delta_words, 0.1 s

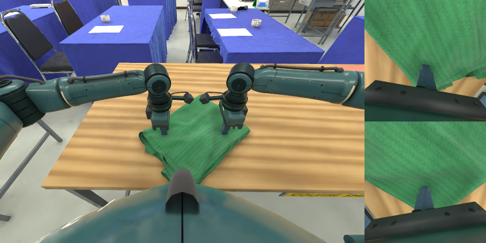R 151 410 325, 2 100 -2, -3 2 100, 0. L -63 410 323, 0 100 0, 1 0 -100, 0. Base. Head 0 48. Camera 1231, 0 74 67, 100 0 0

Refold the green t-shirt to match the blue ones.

R down 3 away 11 ccw 5 L down 3 near 10 ccw 5 B500500500
